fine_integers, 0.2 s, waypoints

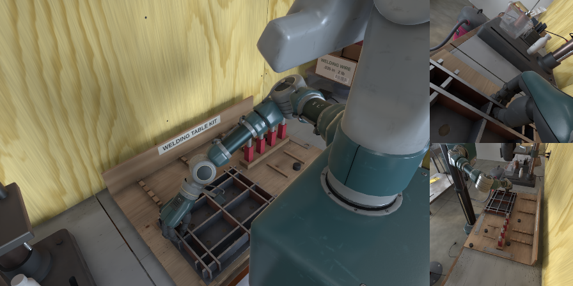R 437 36 56, 0 11 -99, 7 99 11, 3, tips 15 37 125, 24 55 126, 7 55 126, -10 42 56, -22 42 51. Base. Camera 17 239 749, 58 -53 -62, -70 -71 -6
43663,3623,5637,1076,31341,1754,296,1529,3683,12452,2404,5485,12560,656,5474,12562,-1001,4221,5604,-2171,4161,5080,0,0,0

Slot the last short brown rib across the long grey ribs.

43656,3599,5629,1080,31342,1752,610,1525,3552,12456,2403,5708,12563,649,5708,12568,-1048,4171,5668,-2132,4161,5075,0,-12,0
